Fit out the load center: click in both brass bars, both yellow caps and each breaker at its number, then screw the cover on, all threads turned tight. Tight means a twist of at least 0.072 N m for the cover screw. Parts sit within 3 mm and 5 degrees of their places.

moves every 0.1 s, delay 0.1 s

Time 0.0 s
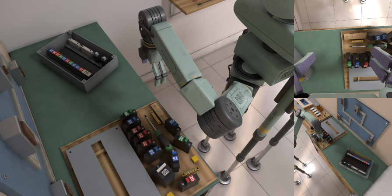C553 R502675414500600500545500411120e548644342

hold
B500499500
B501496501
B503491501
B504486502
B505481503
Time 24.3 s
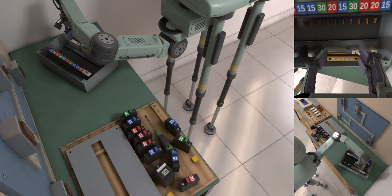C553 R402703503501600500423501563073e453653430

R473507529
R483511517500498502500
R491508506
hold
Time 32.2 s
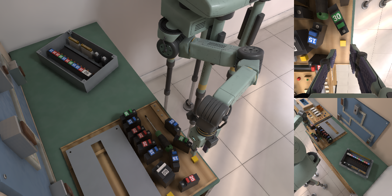C553 R543702346500600500586500551032e594663417

R501527500e504501504
R501536500e506512502
R500537500
R500531500
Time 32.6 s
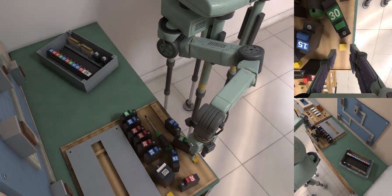C553 R543714346500600500586500551032e595664419

R500523500
R500515500
R500507500
hold
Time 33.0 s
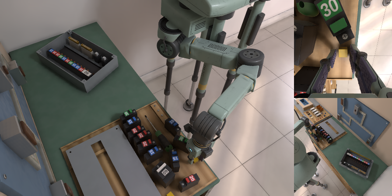C553 R543723346500600500586500551032e597669419

hold
R500499500500500500478
hold
hold
hold
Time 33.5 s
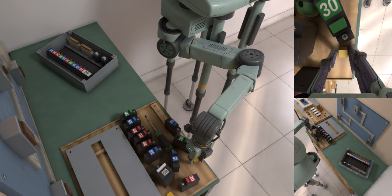C553 R543723346500600500586500551028e597669419

hold
hold
hold
hold
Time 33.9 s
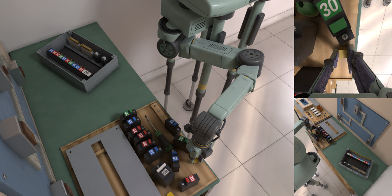C553 R543723346500600500586500551020e597669419

R499499500
R499490500
R500478500
R500463500
